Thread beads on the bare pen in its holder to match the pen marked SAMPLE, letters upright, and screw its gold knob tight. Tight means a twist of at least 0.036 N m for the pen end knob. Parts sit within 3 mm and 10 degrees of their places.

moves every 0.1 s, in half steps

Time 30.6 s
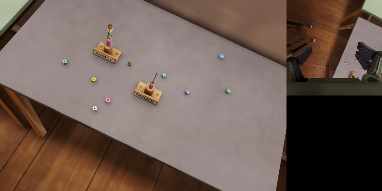C563 R429640301490599512509489599120e355607264

R500500500500500500460
R511508506500508500460
R530520515501522502460
R544528522502532504460
R550532526502536506460
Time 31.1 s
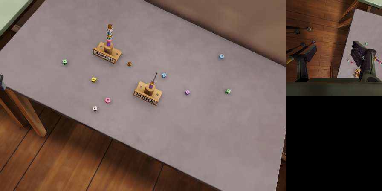C563 R435643304490599514523489597100e358609271

R550532526502536504460e530504550
R552534525503536503460
R552532525503536503460
R553534527503538503460
R551534528503538503465
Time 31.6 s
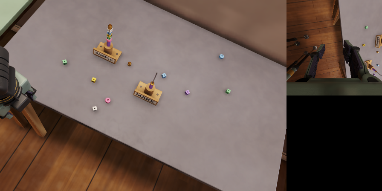C563 R449652311491598519554489584054e367611285

R550534526502538504500e536512543
R550532526502536504500
R552532525503536503500
R552532525503536503500
R552532525503536503500
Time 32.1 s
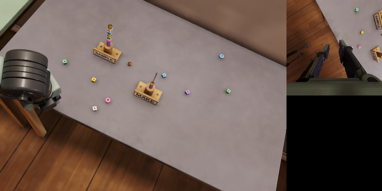C563 R464662319495597523581491558029e377615297

R550532526503536503500e536518533
R550532526503538503500e535518531
R552532525502538504500e535520531
R552532525502536504500e535522531
R550532526503536503500e536522528
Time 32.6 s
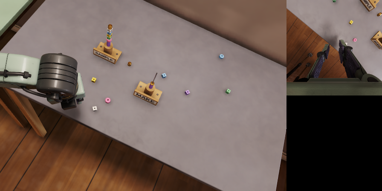C563 R477670325499597525595493530028e387621306

R550532526503536503500e535522526
R552534525503536503500e534524524
R553534527503538503500e538524523
R552532525502538504500e535524522
R552532525501538502500e537524519
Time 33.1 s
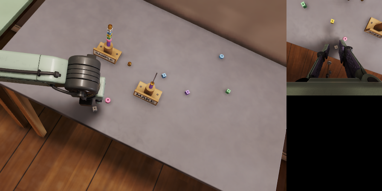C563 R492680333505596526600497492028e398627313

R550532526503536503500
R550532526503536503500
R544536522503530501500
R536542517503522501500
R522540510501512502500
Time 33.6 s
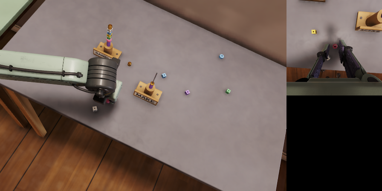C563 R504690339509596526594501466029e407634317

R509528505
R501514502
R500504500
R500502500
hold
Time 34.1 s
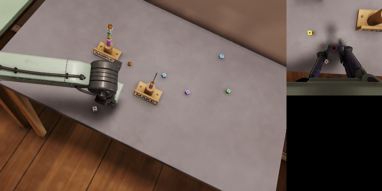C563 R504693339509596526594500465028e408636318

hold
R500502500
R499510498e496500500
R497518499500502500500e496502500
R497518499
R500514500500500500484
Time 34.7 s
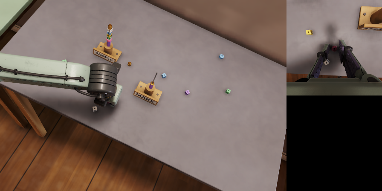C563 R504696339509596526593500464028e408637318

R500508500
hold
hold
hold
hold
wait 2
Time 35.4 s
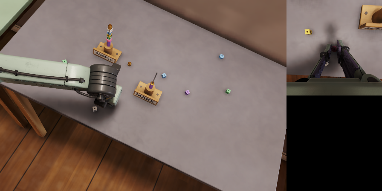C563 R504697339509596526594500465016e408637318

R504474500
R512444502
R527424506e530462498
R541416510e545456498
R551412513e553456497
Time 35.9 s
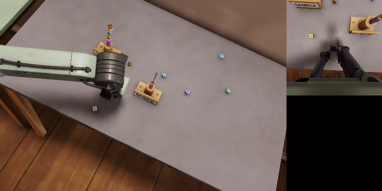C563 R509683340509596525594500465016e413630318

R554412514500502500500e557460495
R556410513e560464494
R556412513e563462490
R554416514502500499500e564462486
R556420513502502499500e566464482
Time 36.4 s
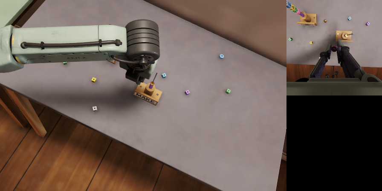C563 R524659344509596525593500464016e431620315

R565438514
R568464517
R552496515
R530516509
R512516503
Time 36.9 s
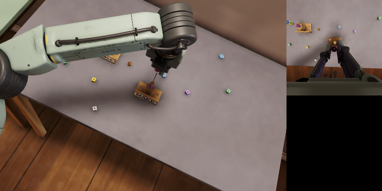C563 R538652347510596525593500463016e447618312

hold
R500502500
hold
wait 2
R501510508
R504520515
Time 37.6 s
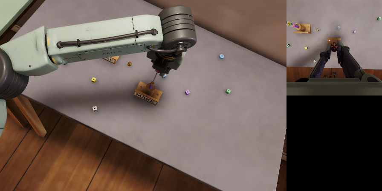C563 R538653348510596526593500463016e447619313

R506526513
R502524504
R500522500e493504503
R500520500
R500512500
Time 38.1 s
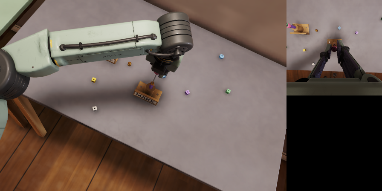C563 R539659349510596526593500463016e447621314

hold
hold
hold
R500530500
R500560500
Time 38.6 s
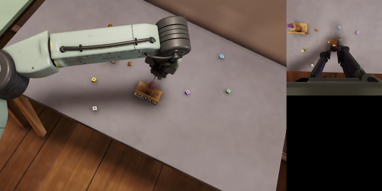C563 R539664349510596526593500463016e446623314

R500576500e490532513
R502570499e489526509
R499544498e490520507
R500518500500500500512
R500504500500502500500
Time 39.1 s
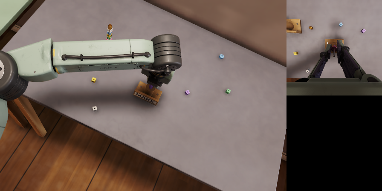C563 R539676349510596526593500463017e445629316

hold
hold
hold
hold
R489494474502498499496
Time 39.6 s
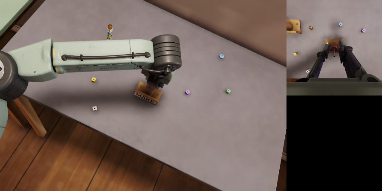C563 R539676349510596526593500462028e444629317

R474490450504496498500
R451490447508488499500e446476501
R430498463513480499500e430472499
R414506498517474499500
R409512530519470498500
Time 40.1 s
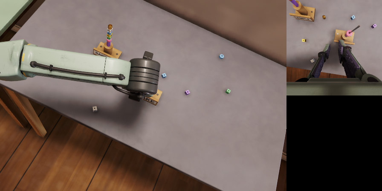C563 R522675341507592538597502477025e429624317

R407516546519468498500
R408516548519468498500e431490492
R408516548521470498500e434488489
R408516548521470498500e441492488
R408516548521470498500e442496488
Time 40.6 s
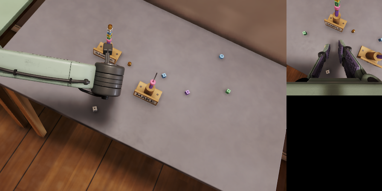C563 R497680354496583556600500506025e411622315

R407516546521468498500e449498487
R410514545519470498500e453500487
R407516546519470498500e453502487
R405516547521468498500e458504488
R410518545521470498500e463508490
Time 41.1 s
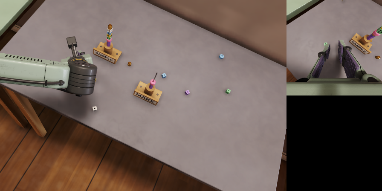C563 R472684367480572567594494534025e398623311

R433526535514478498500e473514494
R459534520508488499500e487516499
R478532509504494500500
R493522503
R500512500
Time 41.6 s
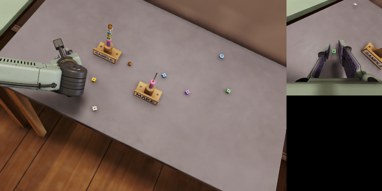C563 R464691371475568569591491541025e393626311

hold
hold
R502500499
hold
hold
hold
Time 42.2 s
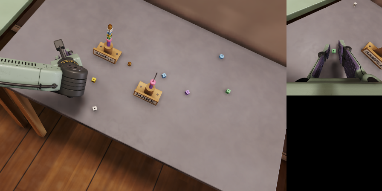C563 R464692371475568569591491541025e394627311

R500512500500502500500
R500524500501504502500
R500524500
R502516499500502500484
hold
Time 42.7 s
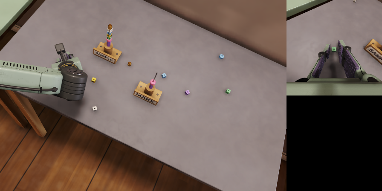C563 R464696371476568570592492539021e394629312

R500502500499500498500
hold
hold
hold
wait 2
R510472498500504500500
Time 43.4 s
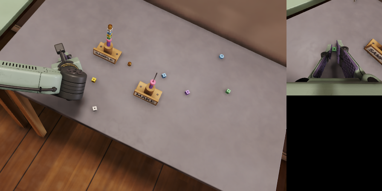C563 R465696371477568569592491539013e393629312

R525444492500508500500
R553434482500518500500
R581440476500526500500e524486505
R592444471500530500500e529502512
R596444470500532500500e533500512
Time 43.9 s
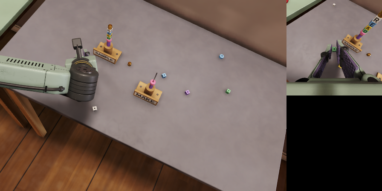C563 R480681366489568572597491522013e398625312

R596444470500532500500e536488508
R597446472500532500500e539480505
R596446470500532500500e540486507
R596444470502532499500e541514515
R594446471502532499500e543516514
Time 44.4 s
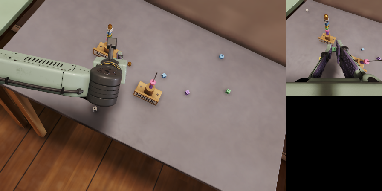C563 R506666358511568572599492493013e409623315

R596446470500532500500
R598444469500532500500
R595450468499532498500
R590472470501526497500
R577494476501518497500e553498501
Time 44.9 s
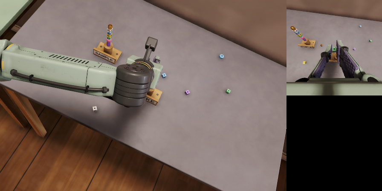C563 R531653349530568567594492466013e423622316

R550514485500510500500
R517526495500504500500
R502528499
R498522501
R500512500
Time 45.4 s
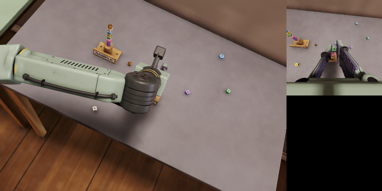C563 R538658347534568565592491462013e427624317

R500504500
hold
hold
R500526500
R500550500
R500562500
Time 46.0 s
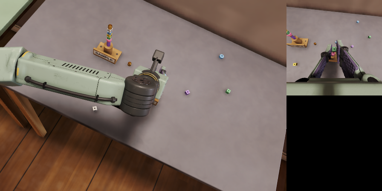C563 R538664347533568565592491462013e427627318

R497556499
R499536498
R500516500500500500511
hold
R500502500501502502500
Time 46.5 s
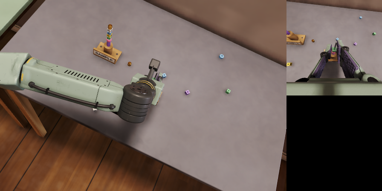C563 R538672347533568565592491462018e427631319

hold
hold
hold
R487498475e490488498
R470496454e474482496
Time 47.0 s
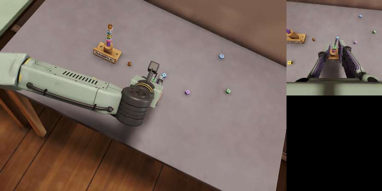C563 R536672344534568565592492461024e427630319

R441504464499498498500
R416518492
R401528518
R401530534500498500500
R406532540498496501500
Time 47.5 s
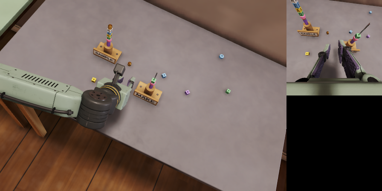C563 R516677344533568566592491462024e405633317

R405532543e406516473
R407532542500498500500e410516467
R406532540500498500500
R431536527
R454540520
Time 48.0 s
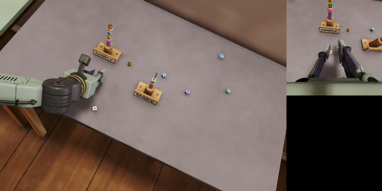C563 R491687355532568566593491464024e382638308

R478536509
R493524503
R500512500
hold
R500500500
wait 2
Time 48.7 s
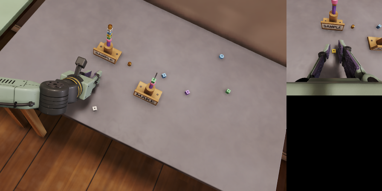C563 R489691356532568566593491464024e380642307

R500514500501494502500
R502524499501492502500
R502524499
R500514500500498500485
R500508500
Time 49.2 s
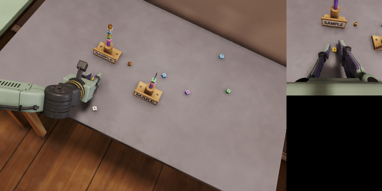C563 R489696356529568567594492468023e382644309

R502504499499498498500
R500500500
hold
hold
hold
hold
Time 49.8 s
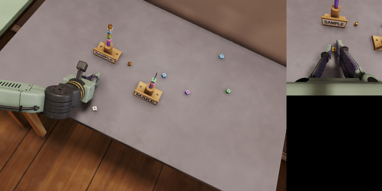C563 R489696356529568567594491468012e382645309

R506474499
R516448497
R538430492500502500500
R557428491
R571428487500502500500
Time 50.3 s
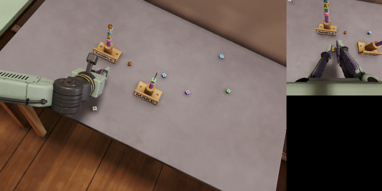C563 R499681354530568567594491467012e388638311

R575428487500504500500e571454519
R573430488
R575430487502504499500
R577428487
R573430488500502500500
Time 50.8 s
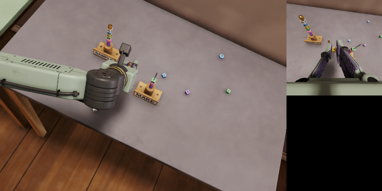C563 R517664351531568566593491465012e408627315

R577436487500502500500
R579448486502504499500e575470498
R572474486e569480499
R556502489e555496501
R534518494
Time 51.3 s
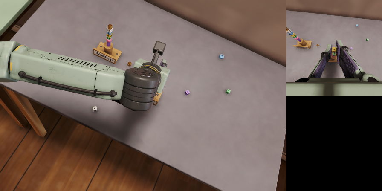C563 R537654347532568566593492463012e427621316

R512524497
R500522500
R498520501
R500512500
hold
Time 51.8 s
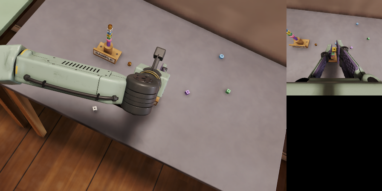C563 R538659347533568566593491463012e428623317

R500500500498500501500
hold
hold
R500518500500502500500
R500536500
